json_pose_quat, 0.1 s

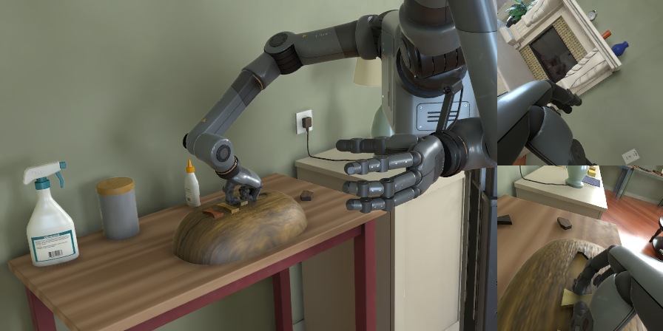R 492 -215 90, 23 -26 -94, -86 -51 -7, 1, tips 16 32 108, 25 54 109, 6 45 64, -14 42 56. L 236 511 421, 100 5 3, 5 -100 7, 96, tips 17 13 122, 29 -106 123, 6 -107 125, -18 -107 121. Base. Camera 272 1251 649, 12 -95 -29, -99 -11 -7
{"right": {"position": [0.492, -0.215, 0.090], "rotation": [0.056, 0.854, -0.490, 0.165], "gripper": 0.001, "thumb": [0.016, 0.032, 0.108], "index": [0.025, 0.054, 0.109], "middle": [0.006, 0.045, 0.064], "ring": [-0.014, 0.042, 0.056]}, "left": {"position": [0.236, 0.511, 0.421], "rotation": [0.006, 0.695, 0.043, 0.717], "gripper": 0.096, "thumb": [0.017, 0.013, 0.122], "index": [0.029, -0.106, 0.123], "middle": [0.006, -0.107, 0.125], "ring": [-0.018, -0.107, 0.121]}, "base": [0.000, 0.000, 0.000]}

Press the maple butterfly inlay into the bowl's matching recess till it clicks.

{"right": {"position": [0.491, -0.215, 0.089], "rotation": [0.057, 0.855, -0.488, 0.164], "gripper": 0.000, "thumb": [0.016, 0.031, 0.108], "index": [0.025, 0.055, 0.109]}, "left": {"position": [0.236, 0.510, 0.421]}, "base": [0.000, 0.000, -0.001]}
